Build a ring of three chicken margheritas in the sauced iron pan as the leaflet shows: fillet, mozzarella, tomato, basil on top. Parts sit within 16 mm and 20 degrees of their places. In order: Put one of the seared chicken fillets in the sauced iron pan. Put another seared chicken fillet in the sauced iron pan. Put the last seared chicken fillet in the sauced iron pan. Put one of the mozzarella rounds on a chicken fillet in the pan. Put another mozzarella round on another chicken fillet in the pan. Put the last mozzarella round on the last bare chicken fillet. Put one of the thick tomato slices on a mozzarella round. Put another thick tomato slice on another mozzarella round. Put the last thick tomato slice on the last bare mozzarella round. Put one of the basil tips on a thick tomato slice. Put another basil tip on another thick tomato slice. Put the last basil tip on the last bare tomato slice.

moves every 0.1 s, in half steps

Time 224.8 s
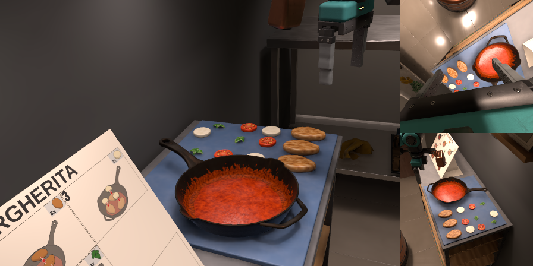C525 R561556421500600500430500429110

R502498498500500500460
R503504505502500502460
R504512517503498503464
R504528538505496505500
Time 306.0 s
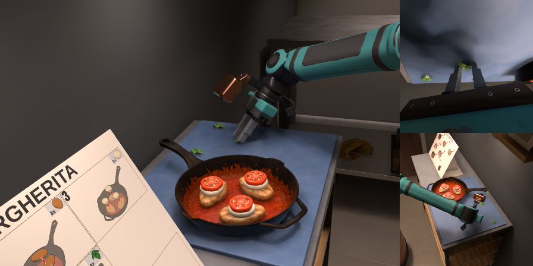C525 R517622493441579483528500404024

R492452472500494500500
R485440448500490500500
R475438417500484500500
R468442395500480500500
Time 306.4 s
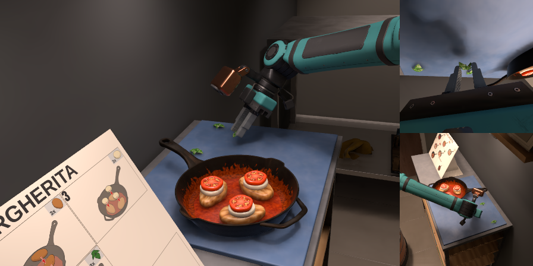C525 R515615487441579480532500405024

R463454379500478500500
R463460373500478500500
R461468370500480500500
R462472369500480500500
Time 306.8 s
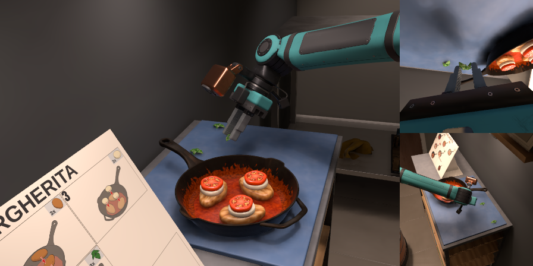C525 R509608467444579474543500410024

R462478369500480500500
R462482367500478500500
R462486369498478500500
R464490369498478500500
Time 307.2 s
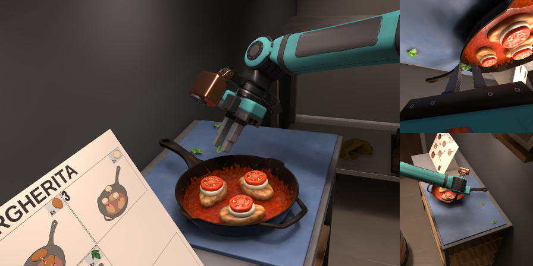C525 R502605447448579468553501415024

R465496380498480500500
R469500393500482502500
R477508419500486502500
R484510443500490502500
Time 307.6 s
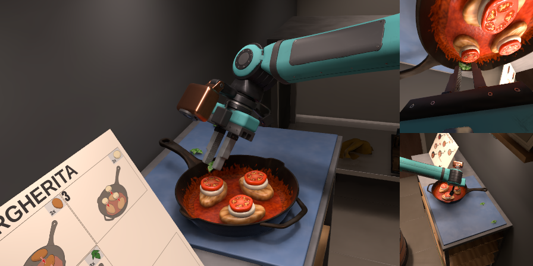C525 R497606429451579463561500421024

R493508468
hold
hold
hold
hold
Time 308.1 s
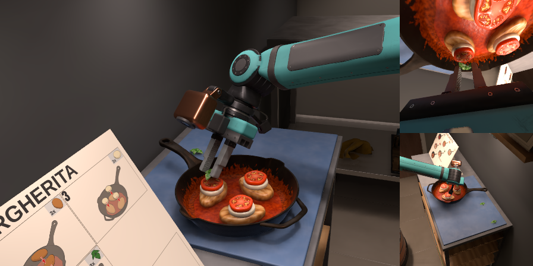C525 R496607425452579461563500422024

hold
hold
R504498501
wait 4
R500508498
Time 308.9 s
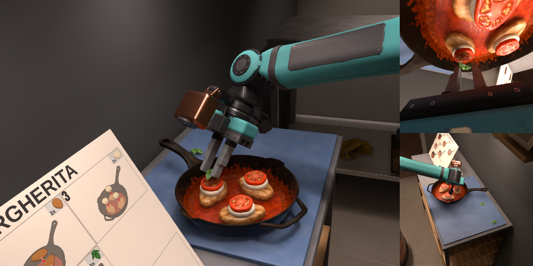C525 R496607425452579461563500422024

R500518498
R500522498
R502518500
R502510498
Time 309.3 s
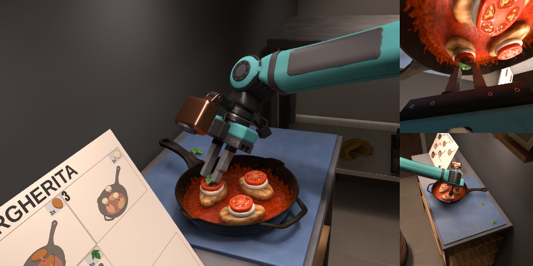C525 R496610425452579461563500422024

hold
hold
hold
R500496500500500500518
R502494500
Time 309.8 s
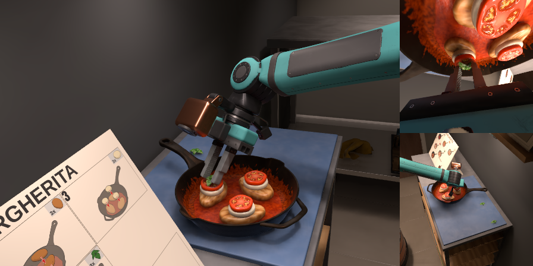C525 R496611425452579461563500422025

R501484504
R500476510500502500500
R494470536500510500500
R490474563500522500500
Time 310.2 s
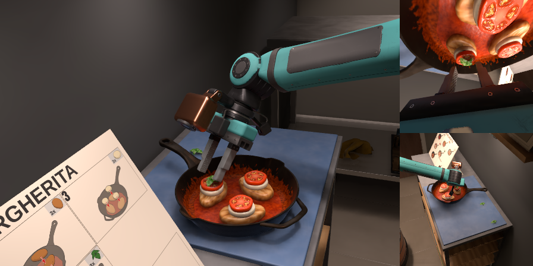C525 R495608427451579462562500422042

R485480595500532500500
R483486613500540500500
R481492623500544500500
R480498627500546500500
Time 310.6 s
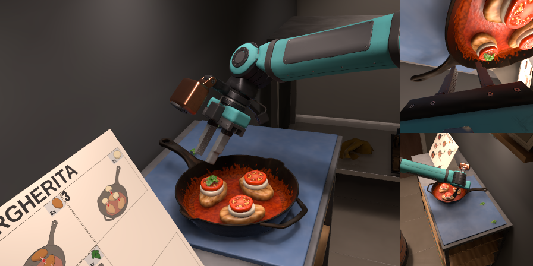C525 R493606443445579472546500411042

R480504627502546500500
R480512627502546500500
R482522625502546500500
R483532621502546500500
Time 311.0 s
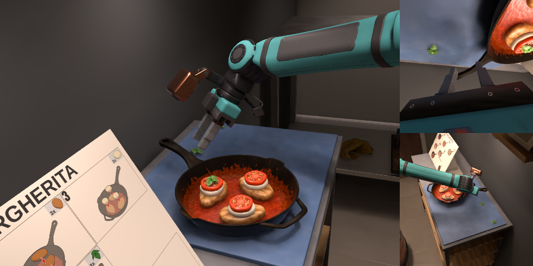C525 R490607464440579486522499402042

R485544605502544500500
R487550585502540500500
R494548556502530500500
R497540530502522500500
